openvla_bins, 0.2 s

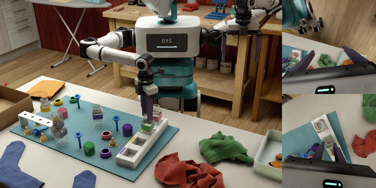R 28 96 1463, 5 88 48, 47 41 -78, 37. L 444 -160 1475, 5 88 48, 99 1 -13, 128. Base. Camera 916, -5 -88 -48

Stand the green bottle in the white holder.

128 128 128 128 128 128 96 128 128 128 128 128 128 255 128 128 128
